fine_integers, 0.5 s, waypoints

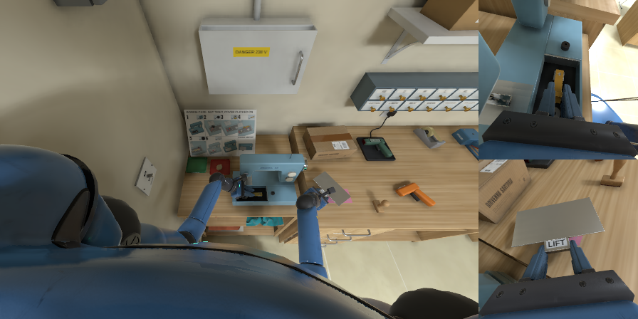R 506 -302 922, 56 -52 -65, -68 -73 0, 44. L 448 43 873, 19 -72 -67, -97 -25 0, 17. Base. Head 15 57. Camera 98 17 1744, 52 14 -84, 25 -97 0
50591,-30236,92240,24217,-9514,11257,4358,44826,4340,87273,19730,-15205,8732,1691,0,0,0,2560,10017

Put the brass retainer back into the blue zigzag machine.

50583,-30233,92277,24195,-9506,11288,3362,44793,4376,86960,19741,-15204,8726,0,-5,-1,-4,2544,10010
